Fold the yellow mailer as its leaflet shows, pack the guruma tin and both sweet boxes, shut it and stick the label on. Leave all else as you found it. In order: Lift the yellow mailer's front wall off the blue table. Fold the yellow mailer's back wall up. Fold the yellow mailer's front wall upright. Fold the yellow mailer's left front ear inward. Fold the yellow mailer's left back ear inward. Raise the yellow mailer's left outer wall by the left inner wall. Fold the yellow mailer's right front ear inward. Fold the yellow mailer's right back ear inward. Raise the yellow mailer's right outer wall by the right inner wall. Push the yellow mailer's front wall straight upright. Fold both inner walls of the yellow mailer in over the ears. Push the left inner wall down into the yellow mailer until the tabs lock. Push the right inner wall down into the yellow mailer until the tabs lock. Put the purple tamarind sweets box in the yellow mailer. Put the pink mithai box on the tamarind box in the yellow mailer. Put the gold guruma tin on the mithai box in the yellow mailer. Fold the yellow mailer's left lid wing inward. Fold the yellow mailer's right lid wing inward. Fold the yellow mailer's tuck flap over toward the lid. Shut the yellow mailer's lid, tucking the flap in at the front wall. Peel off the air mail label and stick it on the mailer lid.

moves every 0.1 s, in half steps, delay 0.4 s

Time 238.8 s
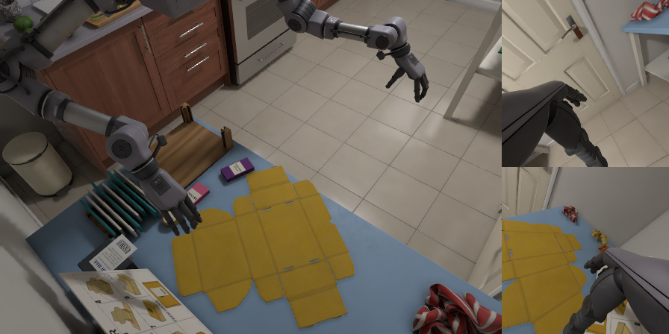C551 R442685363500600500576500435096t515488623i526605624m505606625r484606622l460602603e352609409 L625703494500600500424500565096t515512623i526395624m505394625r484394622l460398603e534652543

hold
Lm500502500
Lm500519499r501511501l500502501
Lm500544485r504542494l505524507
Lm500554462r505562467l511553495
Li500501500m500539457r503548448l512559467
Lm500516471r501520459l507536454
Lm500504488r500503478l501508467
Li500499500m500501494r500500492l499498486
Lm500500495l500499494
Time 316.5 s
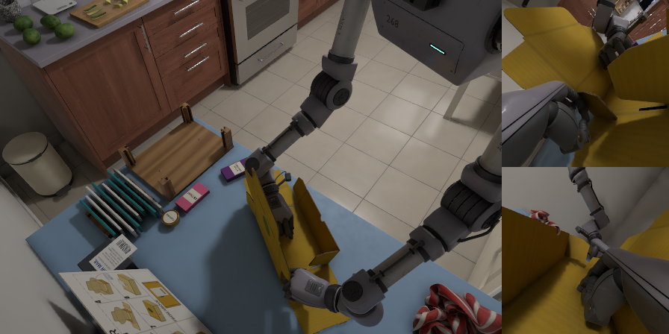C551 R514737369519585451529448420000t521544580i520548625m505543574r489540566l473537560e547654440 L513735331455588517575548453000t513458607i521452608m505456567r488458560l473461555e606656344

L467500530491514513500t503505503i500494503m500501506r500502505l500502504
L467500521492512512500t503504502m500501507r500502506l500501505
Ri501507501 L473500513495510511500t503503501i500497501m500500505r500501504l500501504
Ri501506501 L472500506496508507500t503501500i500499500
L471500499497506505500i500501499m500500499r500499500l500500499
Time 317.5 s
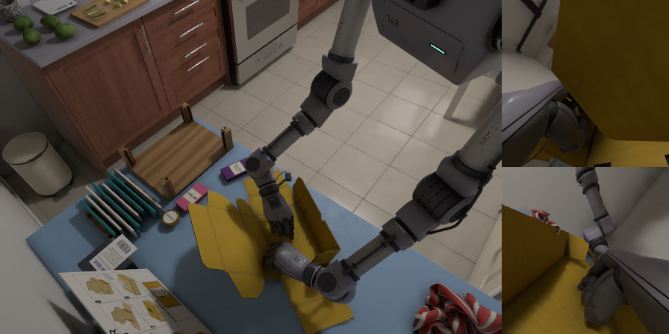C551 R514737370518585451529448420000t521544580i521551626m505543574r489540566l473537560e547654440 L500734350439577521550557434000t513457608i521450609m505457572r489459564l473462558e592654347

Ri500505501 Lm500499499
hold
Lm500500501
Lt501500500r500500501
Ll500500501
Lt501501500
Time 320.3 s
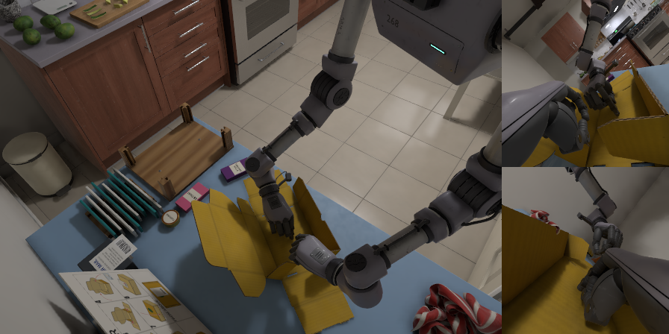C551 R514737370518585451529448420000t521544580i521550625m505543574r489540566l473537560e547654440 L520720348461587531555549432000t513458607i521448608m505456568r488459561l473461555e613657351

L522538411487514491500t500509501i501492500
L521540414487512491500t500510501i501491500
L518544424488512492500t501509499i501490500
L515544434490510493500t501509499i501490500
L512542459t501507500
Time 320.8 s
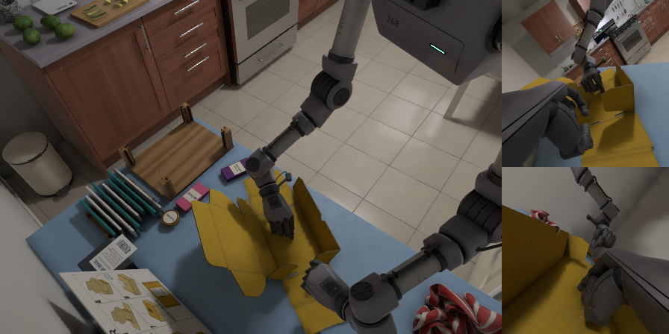C551 R514737370518585451529448420000t521544580i521550625m505543574r489540566l473537560e547654440 L529721325481594527554533422005t515468608i522439609m505456574r489460566l473462559e610654334

Ri500505501 L509538482496502498500
L506524496
hold
hold
hold
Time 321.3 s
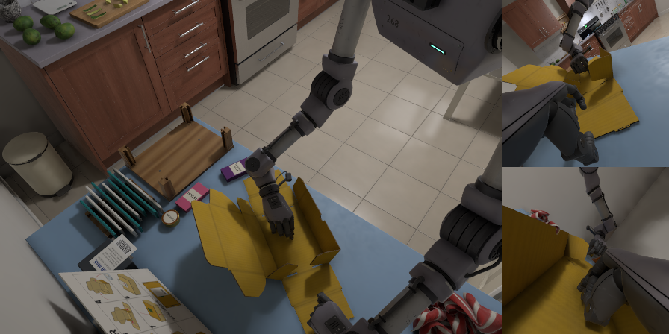C551 R514737370518585451529448420000t521544580i521550625m505543574r489540566l473537560e547654440 L533733306488597521548524415027t516482608i524424610m505456574r489460566l473462559e594648322

hold
hold
hold
L504500500
hold
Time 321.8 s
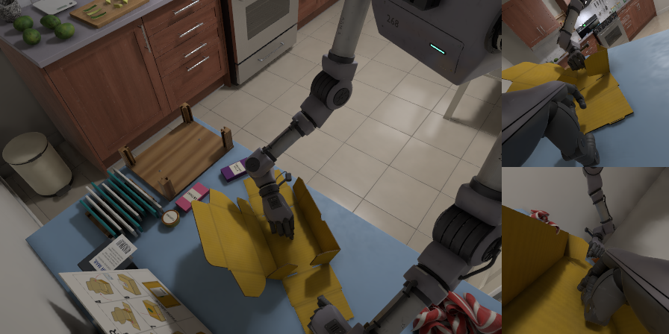C551 R514737370518585451529448420000t521544580i521550625m505543574r489540566l473537560e547654440 L534736306489597520547523415029t516484608i524423610m505456574r489460566l473462559e591647322

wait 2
L501504503
L501508507
L500510509
L501512507
L501510507
L502508505
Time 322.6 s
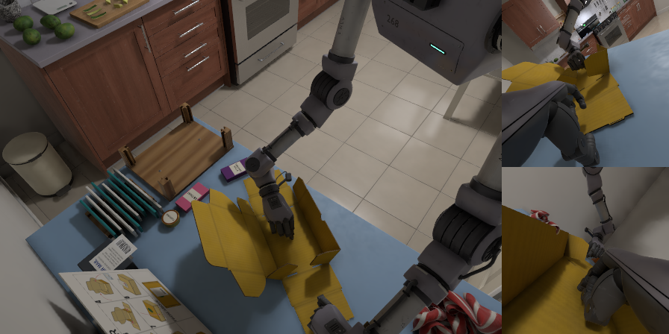C551 R514737370518585451529448420000t521544580i521550625m505543574r489540566l473537560e547654440 L534736307489597520548523415029t516484608i524423610m505456574r489460566l473462559e591647322

L501506507
L499502511
L501500512t499500500
L502498510
Ri501506501 L500496509
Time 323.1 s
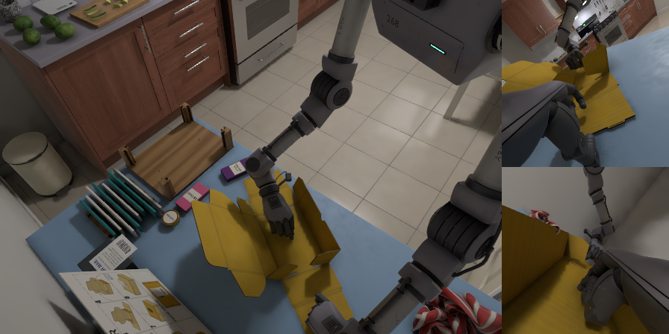C551 R514737370518585451529448420000t521544580i521550625m505543574r489540566l473537560e547654440 L533739309489597520548523415029t516484608i524423610m505456574r489460566l473462559e589647323

L501494507t501498499
Ri501507501 L502492505
L501488507
L500484509504500502500t501497498
L499478511507500504500t501496498
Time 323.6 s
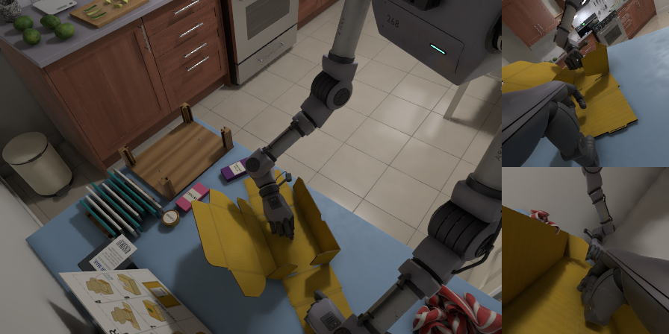C551 R514737369518585451529448420000t521544580i521549625m505543574r489540566l473537560e547654440 L532738311489598519547522415031t515486609i524423610m505456574r489460566l473462559e591648325

Ri501507501 L498472513513500506500
L499466515520500510500
Ri501508502 L497464519525498513500t501496498
L496464522525498513500t501496498
L495466529527500513500
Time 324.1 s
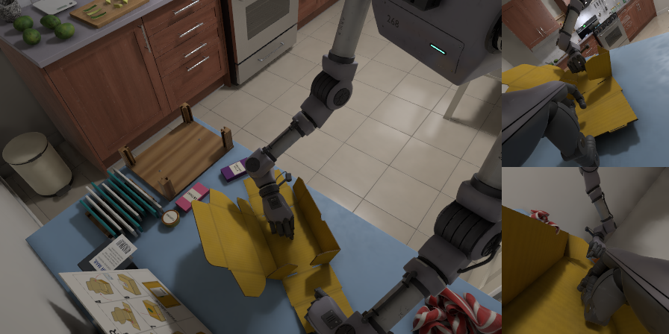C551 R514737369518585451529448420000t521544580i521549625m505543574r489540566l473537560e547654440 L532734311488597521547524415031t515486609i524423610m505456574r489460566l473462559e594649325

L496468531529500514500
L495472533528500516500t501500500
L493474532526500515500t500502501
L490480533520500510500t499503501
L490490538511500505500t499502501
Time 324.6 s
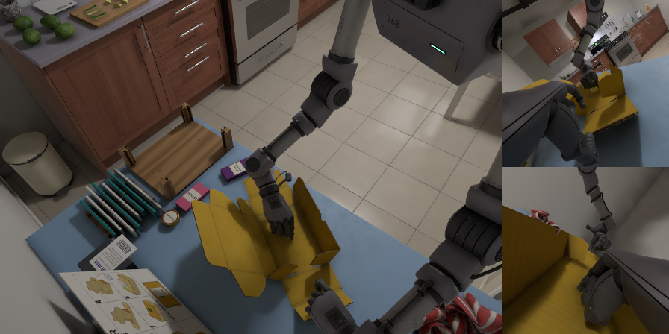C551 R514737370518585451529448420000t521544580i521550625m505543574r489540566l473537560e547654440 L531724316478589539543545422027t516482607i524423610m505456574r489460566l473462559e598648322

L490498542505500503500
L490502542
L488510541
Ri500506501 L488516541
L491522540
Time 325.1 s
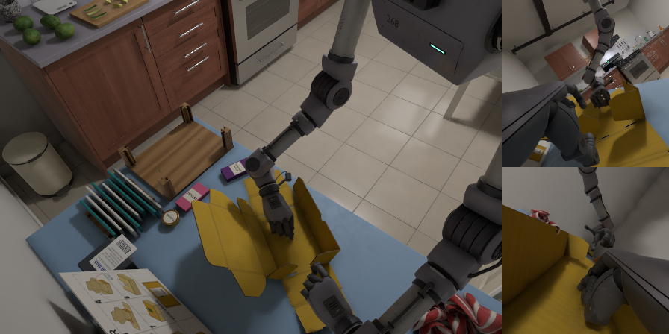C551 R514737370518585451529448420000t521544580i521551626m505543574r489540566l473537560e547654440 L527717326469577555537564432029t516483608i524423610m505456574r489460566l473462559e597649324

Ri500505501 L493524532
L497516519
hold
hold
hold
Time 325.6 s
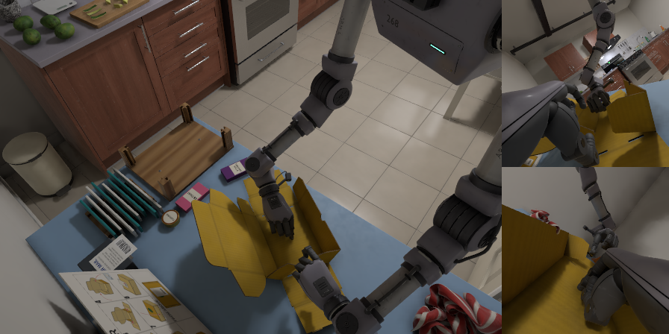C551 R514737370518585451529448420000t521544580i521551626m505543574r489540566l473537560e547654440 L523720338468576556537564433029t515484608i524423610m505456574r489460566l473462559e596652331

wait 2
L513494469498500499500
L523490440496500496500
Ri500504500 L526498430487500491500
L523510436478500487500
L523518440473500487500
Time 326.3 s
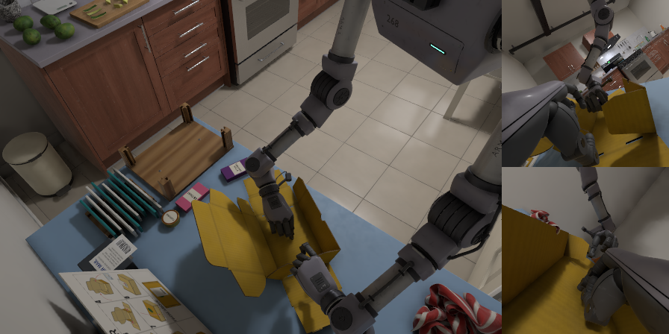C551 R514737370518585451529448420000t521544580i521550625m505543574r489540566l473537560e547654440 L522722341468576556537564433029t515484608i524423610m505456574r489460566l473462559e594652333

L523520440471500486500
L523520440472500484500
L522520442472500484500
L519522445474500485500
L516528454479500487500
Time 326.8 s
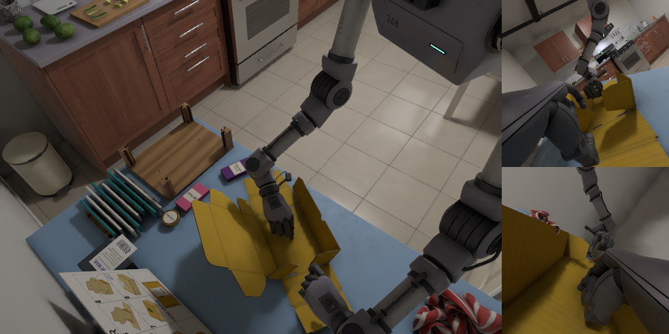C551 R514737370518585451529448420000t521544580i521550625m505543574r489540566l473537560e547654440 L528724324475586544542550425029t515484608i524423610m505456574r489460566l473462559e598650326

L513536469487500494500
L510538485495500497500
L505524494
hold
hold
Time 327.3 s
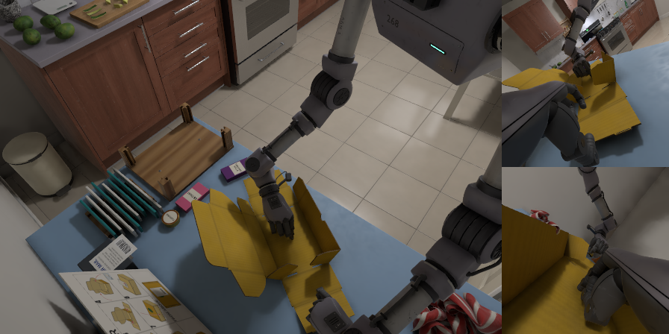C551 R514737370518585451529448420000t521544580i521550625m505543574r489540566l473537560e547654440 L533730308488597522547525416029t515484608i524423609m505456574r489460566l473462559e596649323

hold
L502504501506490505500
L496506503513478509500
L496504503517476511500
L496504503516476513500
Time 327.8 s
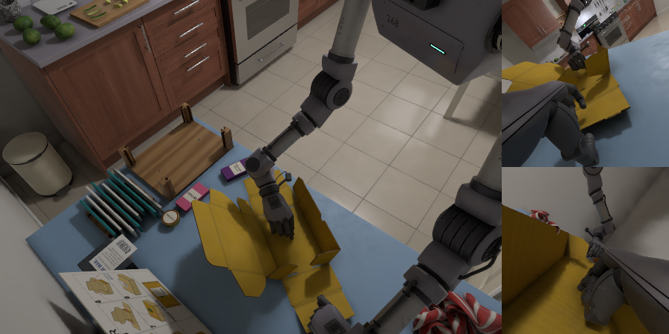C551 R514737370518585451529448420000t521544580i521550625m505543574r489540566l473537560e547654440 L534736306489597520548523415029t515484608i524423609m505456574r489460566l473462559e591647322

L496504509510486507500
L497500519504496502500
L496492518502500501500
L503488513503504504500
L502476510506508505500
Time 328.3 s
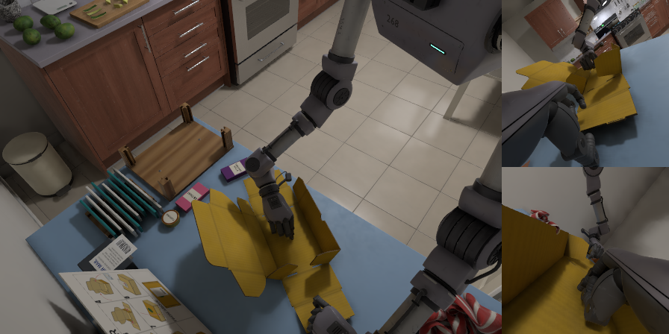C551 R514737370518585451529448420000t521544580i521550625m505543574r489540566l473537560e547654440 L531736308477593528559536428029t515484608i524423610m505456574r489460566l473462559e592646319

L502470510510508507500
L503466513512510508500
L503464517512510508500
L499466520512510508500t500501500
L497468523513512509500
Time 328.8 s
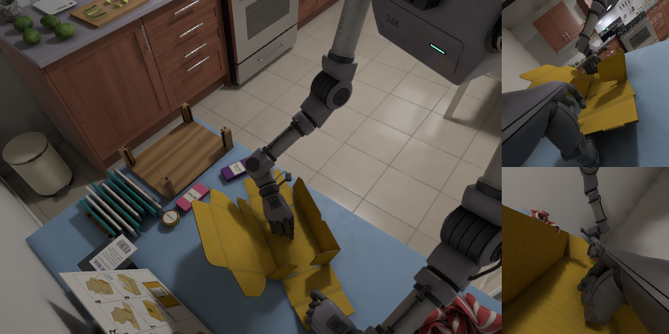C551 R514737370518585451529448420000t521544580i521550625m505543574r489540566l473537560e547654440 L530733312474591532557541428029t515484608i524423609m505456574r489460566l473462559e596648322

L495470529514512507500
L495474533514510507500
L494480535516508508500
L493486537514506507500t501499500
L489492539509502504500
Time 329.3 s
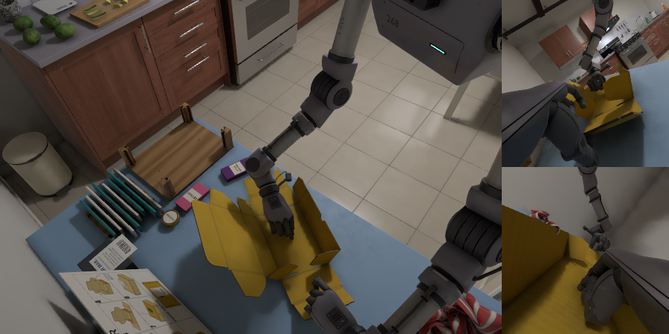C551 R514737370518585451529448420000t521544580i521550625m505543574r489540566l473537560e547654440 L529724318471585544546553429030t515485608i524423609m505456574r489460566l473462559e598648322

L490502542
L487512554t501497500
L485520562t501494499r500502500
Ri501509502 L483528565t502492498
L484532568t503489498r500503500
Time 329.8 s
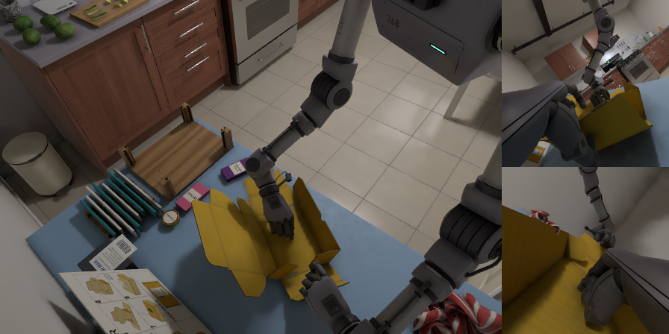C551 R514737369518585451529448420000t521544580i520548625m505543574r489540566l473537560e547654440 L526718327469577555537563432032t515487609i524423609m505456574r489459566l473462559e596649324

L484528563t504486497r500504498
Ri501511503 Lt504482495r500506496
Ri501507501 Lt502492497r500501499
Lt501496499
Ri500505501 Lt501499500
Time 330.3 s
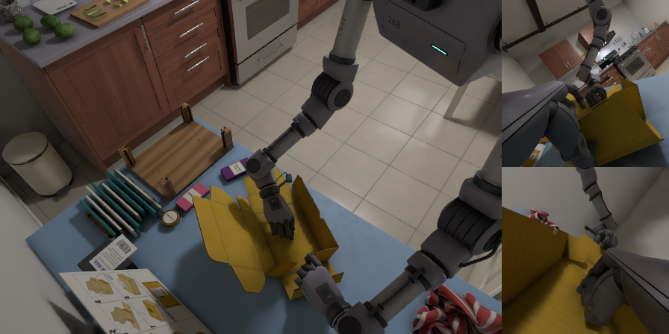C551 R515737368518585451529448420000t521544580i520546624m505543574r489540566l473537560e547654440 L524721333470580551537559429041t513496611i524423609m505456574r488456569l473462559e597651330

Lt500501501
Lt500503502
Ri500504501 Lt500504502
Lt499504502
Lt499504501
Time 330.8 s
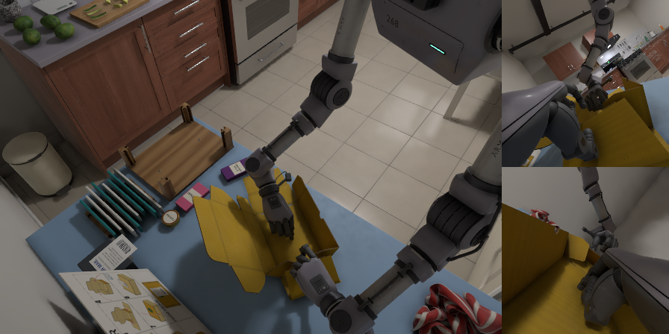C551 R514737370518585451529448420000t521544580i521552626m505543574r489540566l473537560e546654440 L522723340469577556537564433023t517477606i524423609m505456574r489461566l473462559e593651332

Ri500504500 Lt499504501
Ri500503500
Lt500503501
hold
Lt500502500
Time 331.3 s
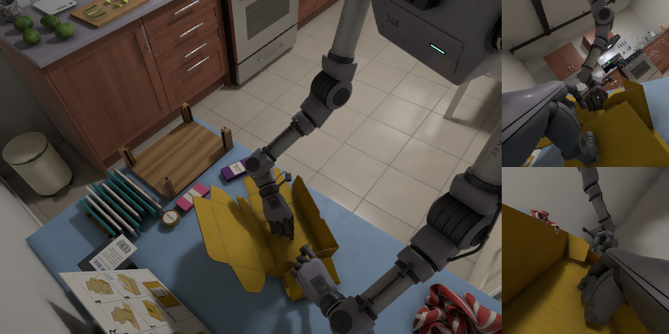C551 R514737370518585451529448420000t521544580i521551626m505543574r489540566l473537560e546654440 L522723340469577556537564433027t516482608i524423609m505456574r489461566l473462559e593651332

hold
Ri500503500 L506502496498502499500
L513506487489504495500
L521508477482508491500t499500500
L524510474479510489500
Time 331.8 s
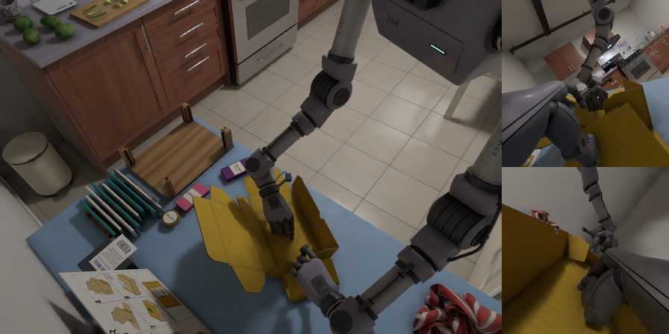C551 R514737369518585451529448420000t521544580i521550626m505543574r489540566l473537560e546654440 L522723340469577556537564433030t516485609i524423609m505456574r489461566l473462559e593651332

L522510473478510491500
L522510473479508489500
L523510471479508489500t501497500i500502500
Ri500503500 L522510473480508490500
L521512472484508492500t501493499i500506498m500500497r500499498l500500498
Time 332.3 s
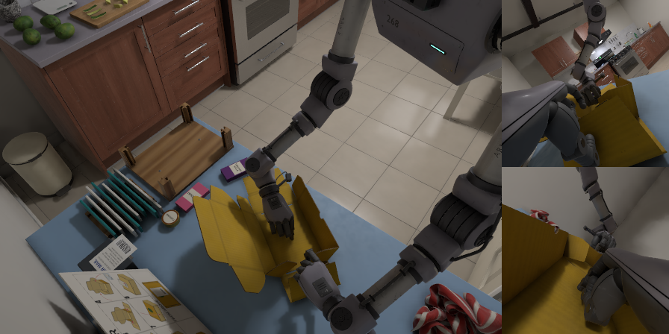C551 R514737369518585451529448420000t521544580i521550625m505543574r489540566l473537560e546654440 L525724335476584548537554424030t515485608i524423609m505456574r489461566l473462559e596652332

L520512470491504496500t501488498i499511497r500500497
L517512470496502498500t501485497i499514496m500500497r500500497l500500497
L514512480m500500497r500500497
L509514496t500496499i499509497m500500497r500500497l500500498
Lt500497500i499509497m500500497r500500497l500500498
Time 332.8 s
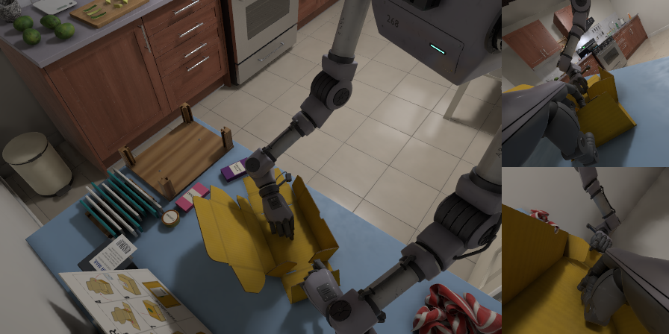C551 R514737369518585451529448420000t521544580i521550625m505543574r489540566l473537560e547654440 L531727327487593533534536413025t516481608i523426609m505456574r489460565l473462559e597652332

Lt500498499i499508497m500499497r500499497l500500498
Lt500494498i499511497r500499497l500499498
Lt500493498i499511497l500499498
Lt500493498i499509498r500499498l500499498
Lt500493499i499506500l500499498
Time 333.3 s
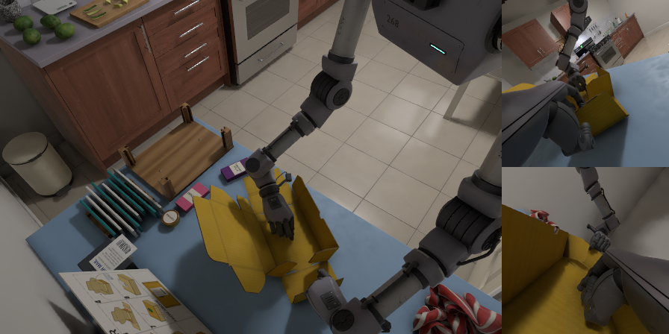C551 R514737369518585451529448420000t521544580i521550625m505543574r489540566l473537560e546654440 L532727323487594532533535412006t517467606i523435607m505456564r489460560l473462555e597651329

Lt501492498i500506499r500498499
Lt501492498i500508498l500499499
Lt501491497i499509496
hold
Ri500504501 Lt501490497i499510496
Li499510495
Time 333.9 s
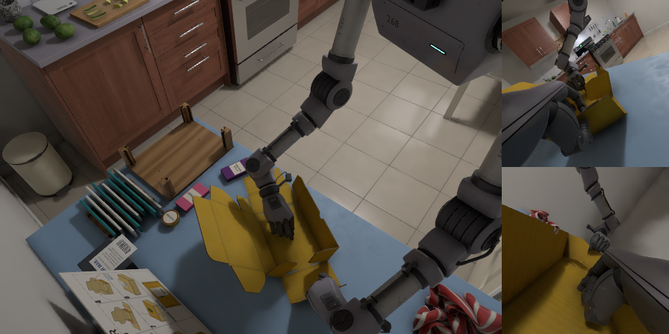C551 R514737369518585451529448420000t521544580i521549625m505543574r489540566l473537560e547654440 L533728322487594532534534412000t517460605i522445606m505455562r488457556l472460551e597651330

hold
L503504508
L500484518
Ri500504501 L496464527
L494456530t501489494i499511493
L493458532
L493462537
L489466539
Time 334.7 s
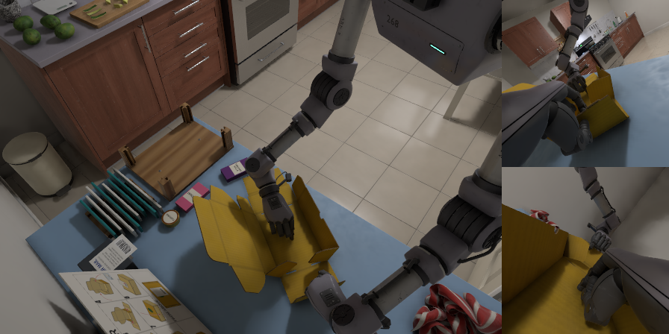C551 R514737369518585451529448420000t521544580i521550625m505543574r489540566l473537560e547654440 L532725325488594532534534412000t516460607i522446608m505455563r488457556l472460551e598652331

L489470544
L487476547
L487482549t502489495i499513490
L487488549
L486494551
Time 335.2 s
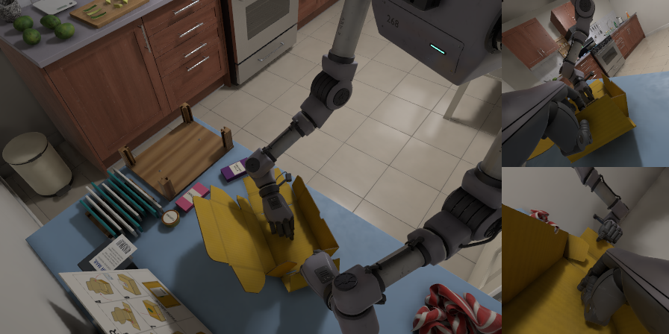C551 R514737369518585451529448420000t521544580i521550625m505543574r489540566l473537560e547654440 L529714334488594531534534412000t516461606i522445609m505455563r488457556l472460551e604655338

L487500547
L494502526t502490498i499515489
L501502507
Ri500503500
Li499516487
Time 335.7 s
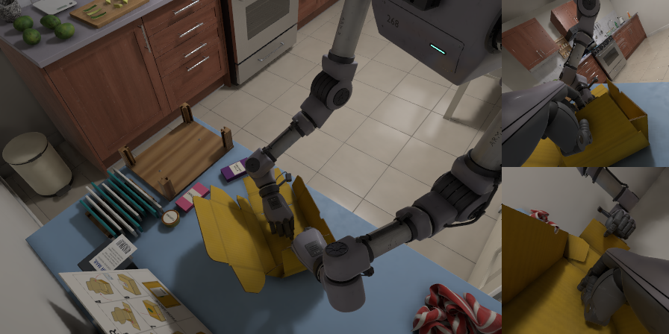C551 R514737369518585451529448420000t521544580i521550625m505543574r489540566l473537560e547654440 L524710347487594531534534412000t516461605i522443610m505455563r488457556l472460551e602656350

L505504494t502487497i499519484
L513510473t502486496i498521483
L521516454i498521482
Ri500503500 L521524448
L519528458t502491497i499515489
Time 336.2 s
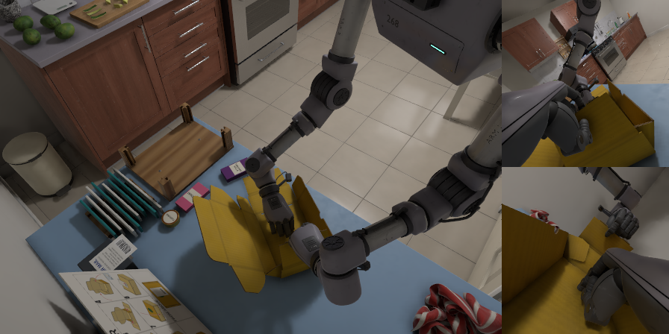C551 R514737369518585451529448420000t521544580i521550625m505543574r489540566l473537560e547654440 L523710349488594532534534412000t516460605i522443610m505455563r488457556l472460551e601656353

L513522475t501498499i500504498
L508514488t500501500i500499500
hold
Lt500501500
Li500499500
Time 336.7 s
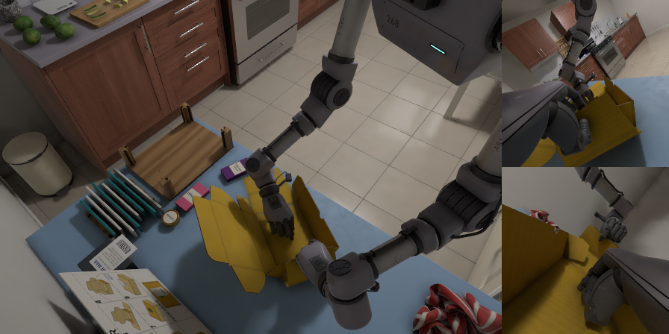C551 R514737369518585451529448420000t521544580i521550625m505543574r489540566l473537560e547654440 L527714339488594532534534412000t516460605i522443610m505455563r488457556l472460551e603656343

Lt500504501i500496499
Ri500503500 Lt500511502i501491499m500501504r500502504l500501503
Ri500503500 Lt500513502i501490499m500501506r500501505l500501504
Lt500513503i501490500m500500506r500501505l500501504
Lt500513503i501491500m500500507r500501505l500501505
Lt500512506i501490503m500500506r500501505
